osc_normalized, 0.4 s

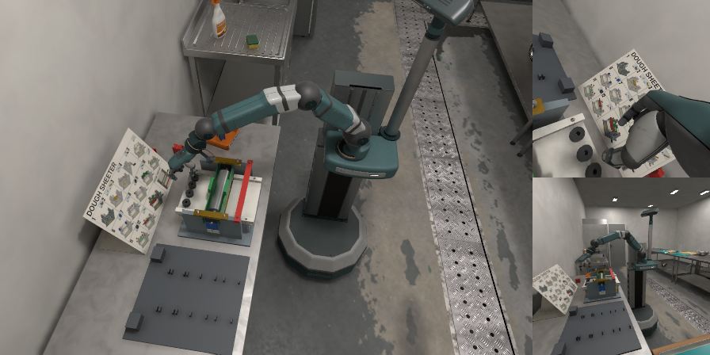R 359 -642 240, -1 0 -100, 42 -91 0, 29, tips 15 17 125, 15 78 126, 6 43 74. Base. Camera 1099 -242 1305, -59 -7 -80, -14 99 2

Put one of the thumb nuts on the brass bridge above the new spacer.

[0.011, 0.007, -0.344, 0.000, 0.000, 0.000, 0.40, 0.000, 0.000, 0.000, 0.000, 0.000, 0.000, 0.000, 0.000, 0.000, 0.000, 0.000, -0.001]
